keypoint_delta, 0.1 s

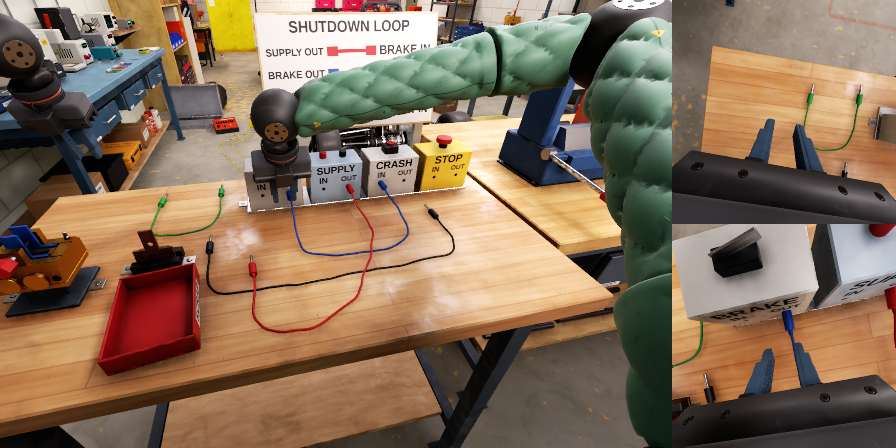R -113 361 604, -7 94 34, 97 -1 23, 28. L -508 260 604, -4 95 32, 99 0 14, 27. Camera 441, 0 59 81, 100 0 0

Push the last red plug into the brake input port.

R489495452500500498500500499 L500499499
